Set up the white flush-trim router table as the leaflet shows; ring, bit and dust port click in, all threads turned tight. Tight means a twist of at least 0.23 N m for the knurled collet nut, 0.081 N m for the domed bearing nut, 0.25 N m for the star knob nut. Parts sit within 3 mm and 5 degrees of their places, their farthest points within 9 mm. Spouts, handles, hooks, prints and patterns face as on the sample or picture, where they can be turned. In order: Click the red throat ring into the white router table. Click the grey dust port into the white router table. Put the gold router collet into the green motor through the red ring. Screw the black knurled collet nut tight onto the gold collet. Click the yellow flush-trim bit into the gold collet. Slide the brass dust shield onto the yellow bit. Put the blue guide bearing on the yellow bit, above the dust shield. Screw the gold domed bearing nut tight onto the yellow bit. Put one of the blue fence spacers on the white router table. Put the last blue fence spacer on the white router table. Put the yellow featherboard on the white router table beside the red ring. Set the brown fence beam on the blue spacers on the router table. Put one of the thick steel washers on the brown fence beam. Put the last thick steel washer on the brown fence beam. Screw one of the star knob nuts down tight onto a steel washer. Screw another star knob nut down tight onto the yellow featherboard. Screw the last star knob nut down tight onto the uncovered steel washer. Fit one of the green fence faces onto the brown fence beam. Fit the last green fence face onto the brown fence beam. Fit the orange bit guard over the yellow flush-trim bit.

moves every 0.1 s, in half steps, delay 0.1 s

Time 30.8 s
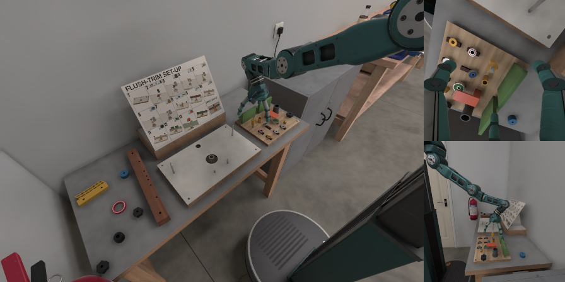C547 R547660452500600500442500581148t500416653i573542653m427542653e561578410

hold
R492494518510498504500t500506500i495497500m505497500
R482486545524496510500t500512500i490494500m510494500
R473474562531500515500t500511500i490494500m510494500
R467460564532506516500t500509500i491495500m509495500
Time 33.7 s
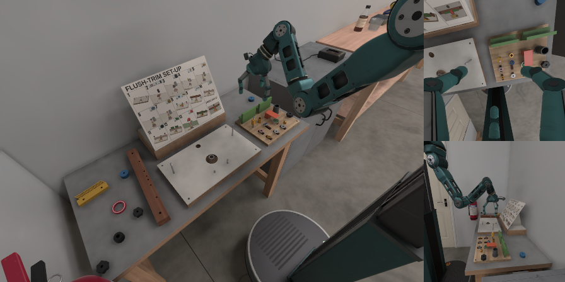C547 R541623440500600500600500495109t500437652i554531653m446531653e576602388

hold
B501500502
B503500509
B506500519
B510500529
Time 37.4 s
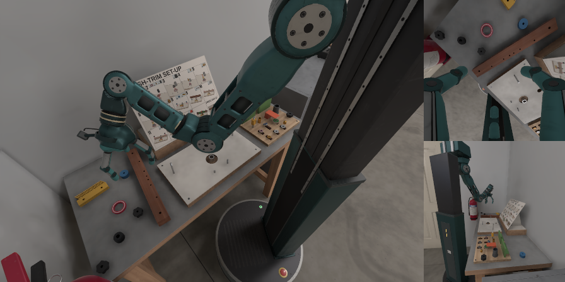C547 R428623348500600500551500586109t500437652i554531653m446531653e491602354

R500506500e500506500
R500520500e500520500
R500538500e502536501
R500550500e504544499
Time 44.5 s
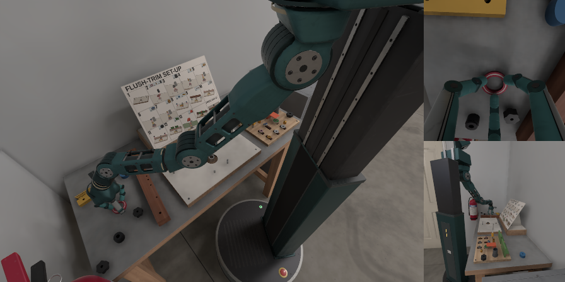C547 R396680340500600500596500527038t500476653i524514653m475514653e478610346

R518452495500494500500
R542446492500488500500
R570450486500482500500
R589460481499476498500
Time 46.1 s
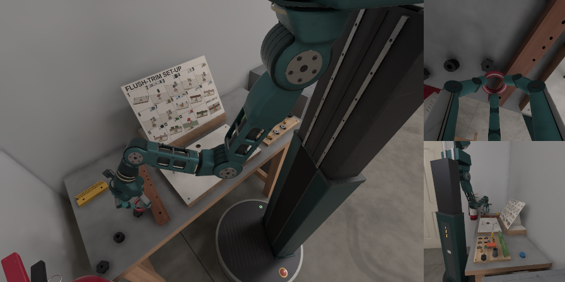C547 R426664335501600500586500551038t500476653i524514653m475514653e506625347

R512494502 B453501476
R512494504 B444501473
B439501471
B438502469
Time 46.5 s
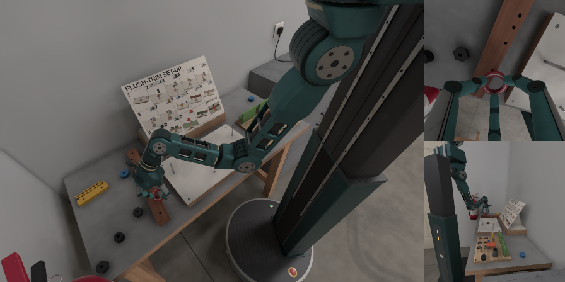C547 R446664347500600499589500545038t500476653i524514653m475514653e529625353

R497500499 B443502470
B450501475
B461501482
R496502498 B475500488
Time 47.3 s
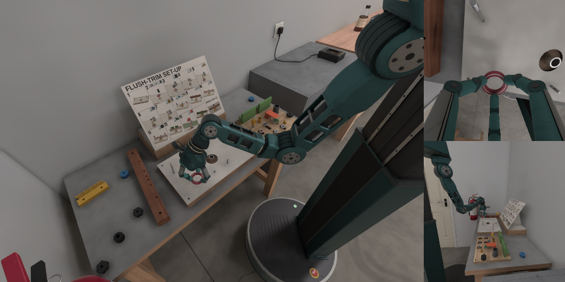C547 R473664359500600500593500536038t500476653i524514653m475514653e553625358

hold
hold
hold
hold
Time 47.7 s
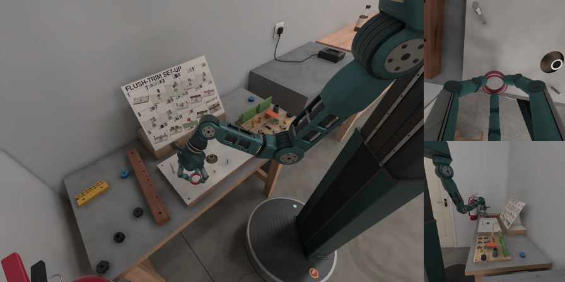C547 R474663360500600500593500536038t500476653i524514653m475514653e553625358

hold
R507500515500502500500
R517496532500504500500
R527494556500506500500
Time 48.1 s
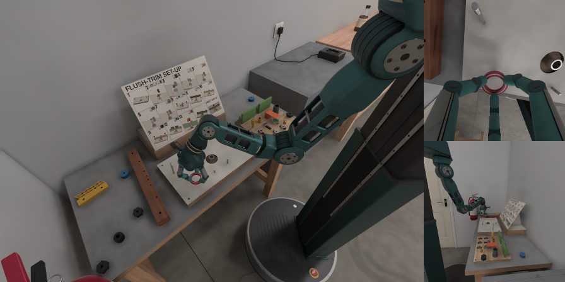C547 R475664361500600500594500535038t500476653i524514653m475514653e554625358

R533492574500508500500
R541496587500510500500
R542498594502510499500
R540504590502510499500
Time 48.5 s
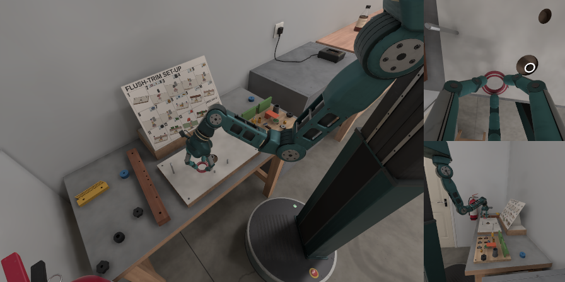C547 R482662377500600499596500529038t500476653i524514653m475514653e559626363

R536510579502510499500
R525522550
R512528523500502500500
R502522508
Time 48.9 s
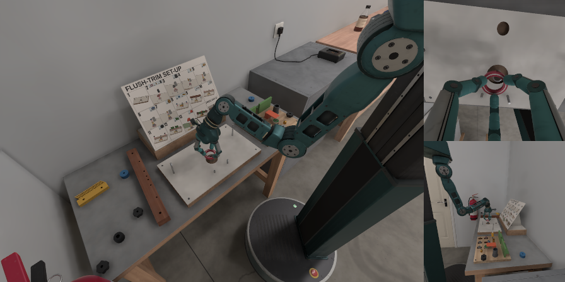C547 R489666391500600500597500524038t500476653i524514653m475514653e562627366

hold
hold
hold
R501508497
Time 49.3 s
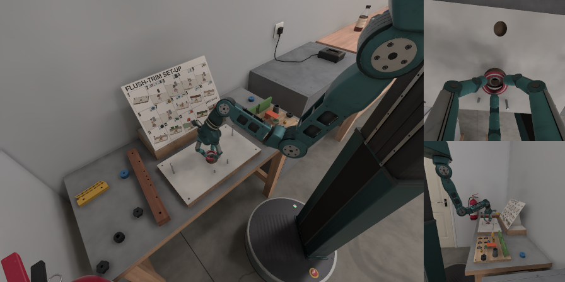C547 R489668392500600500597500524038t500476653i524514653m475514653e562627366

R502518496
R503524498
R502524499
R500516500
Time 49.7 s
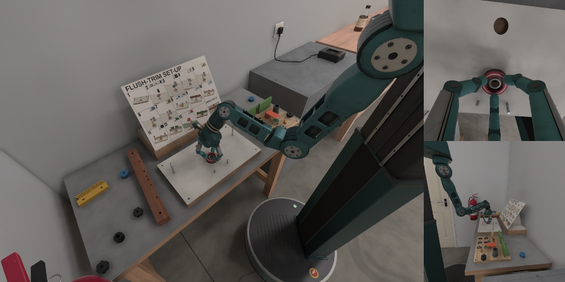C547 R489672392500600500597500524038t500476653i524514653m475514653e563627365

R498510501
R500506500
hold
R501502497
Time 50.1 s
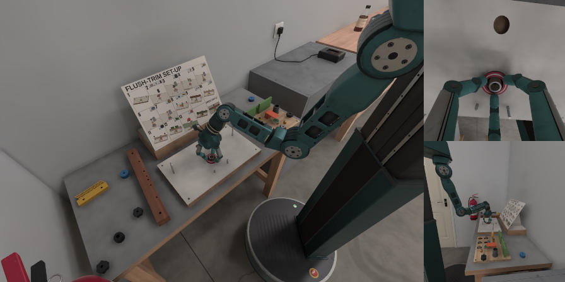C547 R489673392500600500597500524038t500476653i524514653m475514653e563627365

R502502499
hold
R501502502
R499504503
R497504502
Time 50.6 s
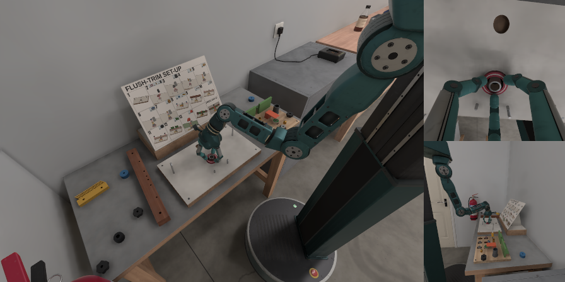C547 R489673392500600500597500524038t500476653i524514653m475514653e563627365

R497504499
R499500498
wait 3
Ri492495497m508495497
Rt500502499i495497498m505497498
Rt500495499i501500499m500500499
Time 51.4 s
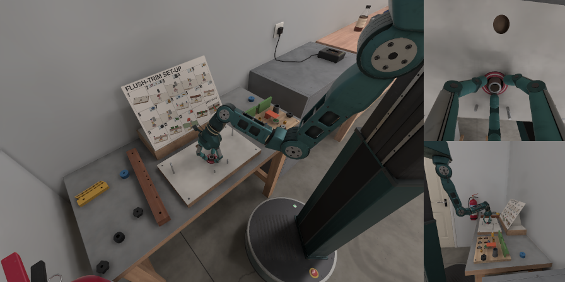C547 R489674392500600500597500524038t500476653i524514653m475514653e563627365

Rt500491500i505503500m496503500
Rt500491500i505503500m495503500
hold
hold
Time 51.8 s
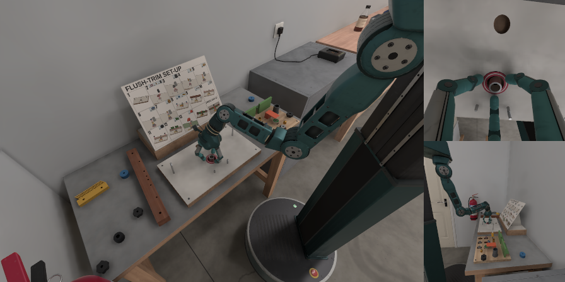C547 R489674391500600500597500524050t500467652i529517653m471517653e563627365

hold
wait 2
R502496499
R502494499t500502500i497498500m503498500
R501494502t500504500i495497500m505497500
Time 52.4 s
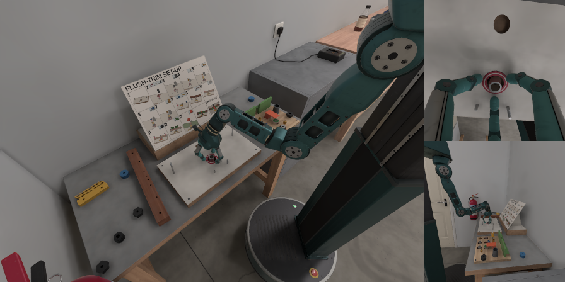C547 R489673391500600500597500524051t500466652i529517653m471517653e563627365

R501498502t500504500
Rt500504500i495497500m505497500
Rt500504500i496497500m505497500
R500508500t500504500
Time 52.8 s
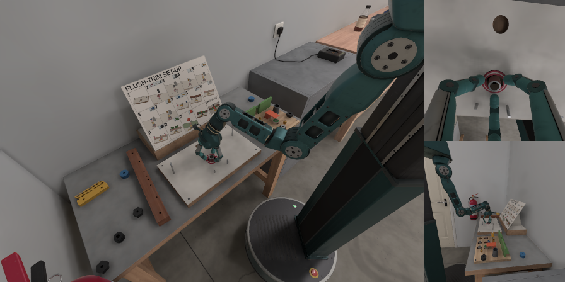C547 R489673392500600500597500524038t500472652i523513653m477513653e563627365

R500518500t500501500i497499499m503499499
R502522499t500504498i493496497m507496497
R502524499t500501500i499499500m501499500
R502530499t500503499i496497499m505497499
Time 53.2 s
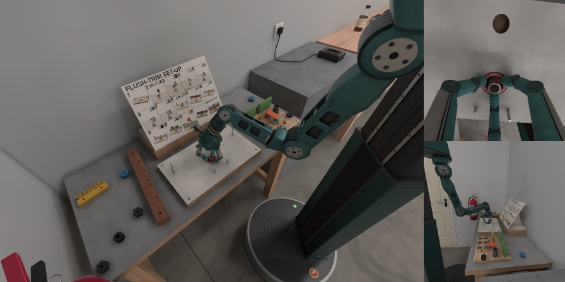C547 R489675392499600500597501524030t500475651i519511651m480511651e564627365

R500536500t500504499i495497499m506496499
R500538500
hold
hold
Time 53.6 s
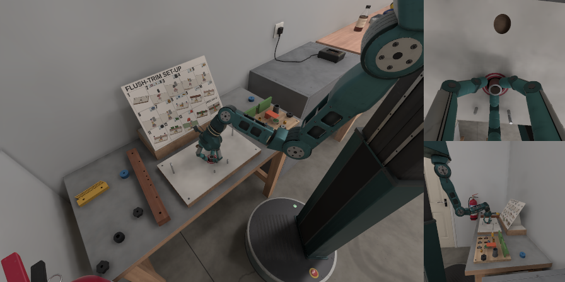C547 R489676392497600500597503524025t500477650i516510650m483510650e564627365

R504518500i498499500
R505498501500502493500t500500501i501500501m500500501
R508470505t500496502i506503502m494503502
R514442512i507504502m493504502
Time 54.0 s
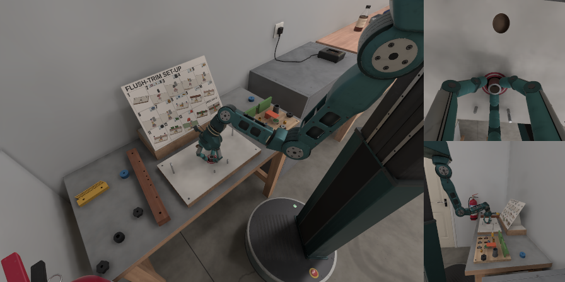C547 R490674392500600500597500523028t500476651i518510651m482510651e564628365

R535430531500502500500t500492501i510506501m490506501
R557438548500506500500
R568446559500506500500
R569450564501506497500
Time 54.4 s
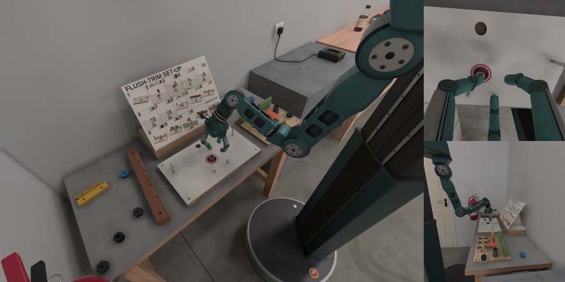C547 R500660401499600500598501520047t500468652i527516652m473516652e566628367

R571452567501508497500
R572452566499508498500
R576458569499506498500
R577466570502506499500
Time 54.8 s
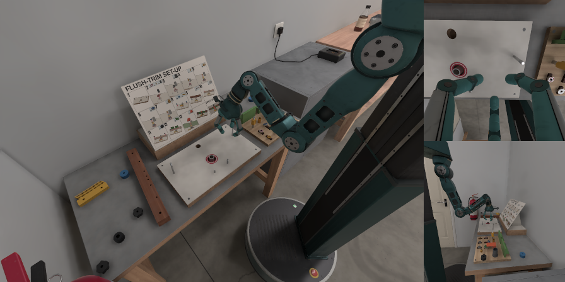C547 R515650415500600500599500515048t500468652i528516652m472516652e568627373

R578476572502508499500
R578486572499508498500
R581496573499508498500
R581502573502508499500
